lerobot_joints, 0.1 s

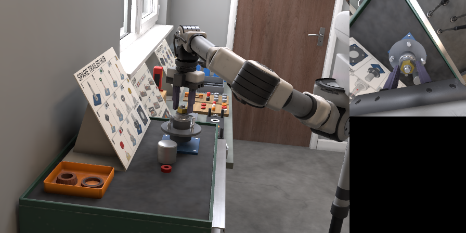R joints -47 112 77 107 65 95 52, 677 -87 132, 0 0 -100, -90 44 0, 42. Torso joints 647. Base. Camera 582 1265 567, 8 -94 -33, -99 -11 7
{"j1.pos": -47.0, "j2.pos": 111.7, "j3.pos": 76.9, "j4.pos": 107.3, "j5.pos": 65.4, "j6.pos": 95.3, "j7.pos": 52.4, "grip.pos": 38, "t1.pos": 647.0, "forward.pos": 0.0, "left.pos": 0.0, "turn_left.pos": 0.0}

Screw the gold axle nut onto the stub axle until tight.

{"j1.pos": -47.1, "j2.pos": 112.0, "j3.pos": 77.2, "j4.pos": 107.2, "j5.pos": 65.2, "j6.pos": 94.9, "j7.pos": 20.1, "grip.pos": 38, "t1.pos": 647.1, "forward.pos": -0.1, "left.pos": 0.0, "turn_left.pos": 0.0}
